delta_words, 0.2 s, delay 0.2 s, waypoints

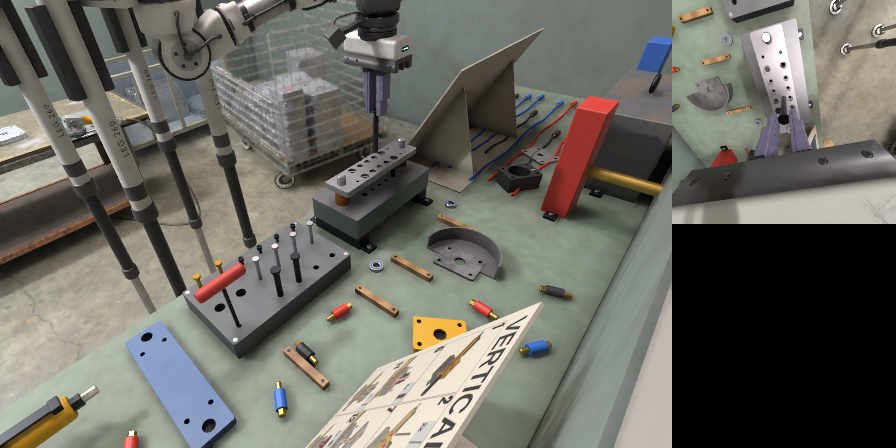R 61 263 675, 0 100 0, -73 0 69, 15. Base. Camera 1343, -3 62 78, 100 5 0

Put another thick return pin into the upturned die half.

R right 22 down 12 away 40 ccw 1 close 5 B501500500
